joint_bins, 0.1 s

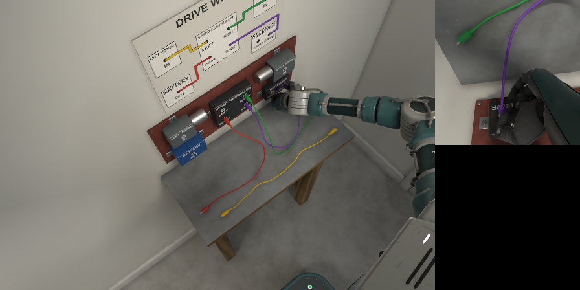R joints 61 53 -85 77 35 -46 -81, 672 -400 110, 76 -60 -26, 1 41 -91, 12, tips 17 27 108, 17 66 107, 6 43 73, -10 41 63, -21 39 58. Torso joints 867. Base. Camera 180 146 1112, 42 -19 -89, -60 -79 -12

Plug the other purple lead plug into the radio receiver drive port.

125 134 129 146 121 119 138 33 128 129 128 128 128 128 128 128 129 128 128 128 128 128 128 128 128 128 128
